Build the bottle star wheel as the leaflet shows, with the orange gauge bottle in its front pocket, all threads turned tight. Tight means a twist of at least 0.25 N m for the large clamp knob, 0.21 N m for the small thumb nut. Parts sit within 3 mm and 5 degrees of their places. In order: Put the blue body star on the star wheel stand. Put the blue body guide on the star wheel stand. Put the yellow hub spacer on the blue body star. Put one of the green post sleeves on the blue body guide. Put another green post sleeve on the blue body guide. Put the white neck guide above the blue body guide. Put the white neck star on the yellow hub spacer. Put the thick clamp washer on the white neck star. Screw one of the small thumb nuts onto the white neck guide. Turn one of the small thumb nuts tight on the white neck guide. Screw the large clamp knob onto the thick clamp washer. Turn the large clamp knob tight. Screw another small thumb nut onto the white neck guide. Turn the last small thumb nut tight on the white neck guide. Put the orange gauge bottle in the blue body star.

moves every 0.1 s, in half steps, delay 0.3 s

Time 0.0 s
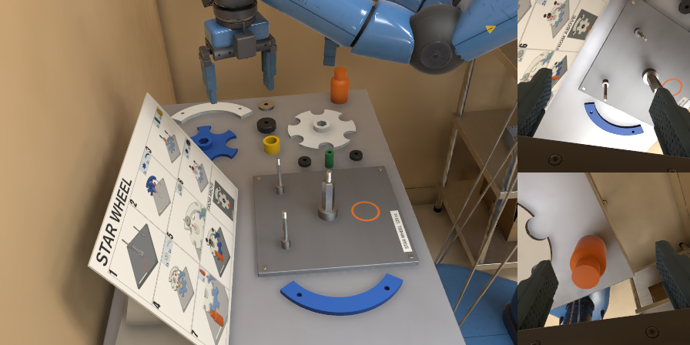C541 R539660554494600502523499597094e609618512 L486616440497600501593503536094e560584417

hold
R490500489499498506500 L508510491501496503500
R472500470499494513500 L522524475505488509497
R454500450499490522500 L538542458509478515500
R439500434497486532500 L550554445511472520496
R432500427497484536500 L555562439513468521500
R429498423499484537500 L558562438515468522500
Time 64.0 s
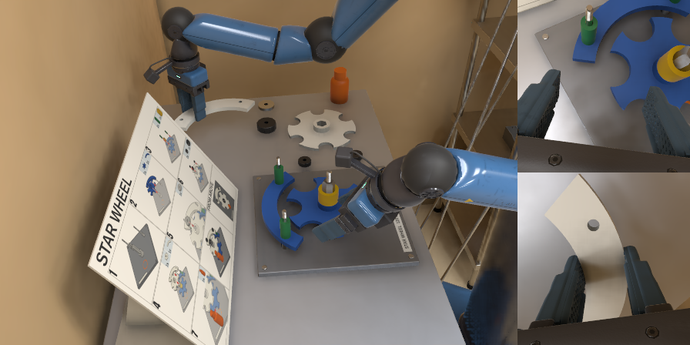C541 R451672510500600500428500569039e531623502 L523663407448577537558500581080e632636392

B442500500
B445500500
B451500500
B461500500
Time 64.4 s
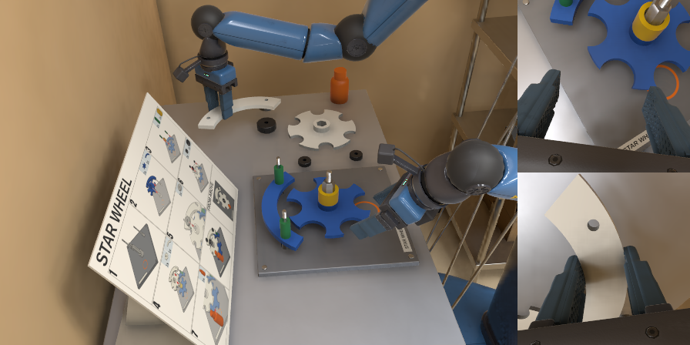C541 R471672511500600500428500569039e550623503 L543663408448577537558500581080e651636393

B474500500
B488500500
hold
hold
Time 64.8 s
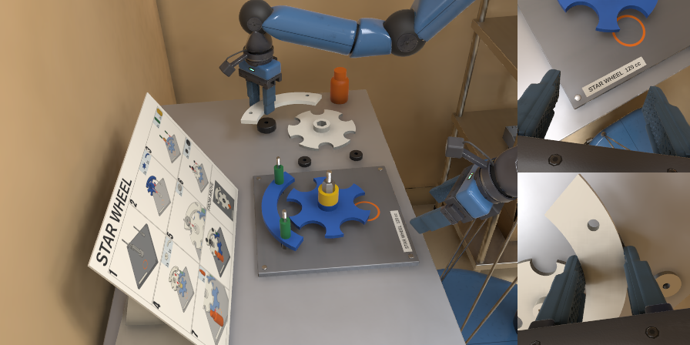C541 R494671512499600500428499569039e573623504 L566662409447576537558500581080e674636394

hold
hold
hold
R503484473500490500500 B500500500
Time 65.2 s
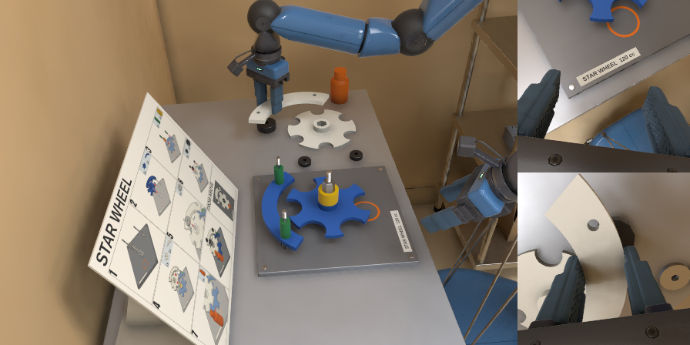C541 R496672512500600500428500569039e575623504 L569663409448577537558500581080e677636394

R494478443500478500500
R485472419500470500500
R482468405500464500500
R483462399500460500500
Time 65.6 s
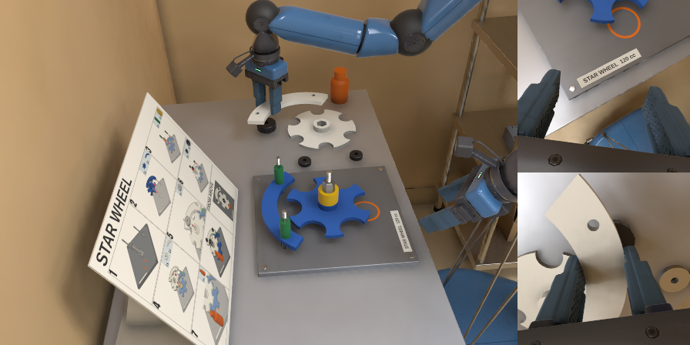C541 R496671510500600500426500567039e575623503 L569662410448577537558500581080e677636394

R487460399500460500500
R493464396498460499500
R495468395498460499500
R502474394500460500500
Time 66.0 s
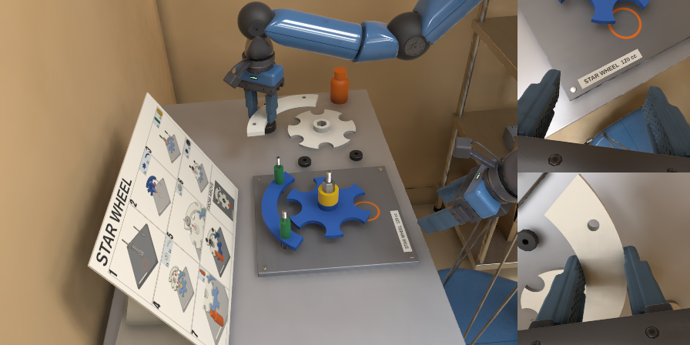C541 R492664490500600500411499545039e571620495 L568663409448577537558500581080e677636394

R511480394500462500500
R521486396500462500500
R529492397500464500500
R536498398498466499500
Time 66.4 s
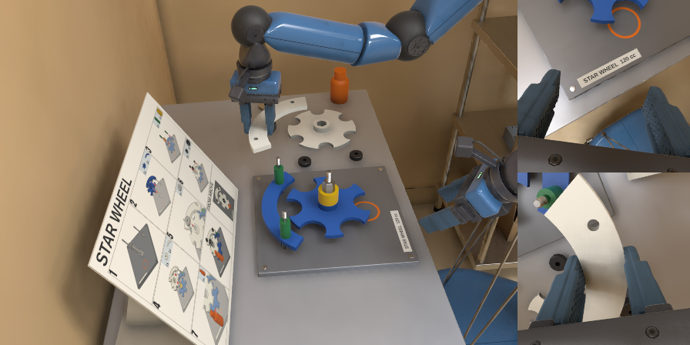C541 R492657467500600500401500515039e568615484 L568663409448577537558500581080e677636394

R541502400498466499500
R543502405500468500500
R539504415500470500500
R528512436500476500500
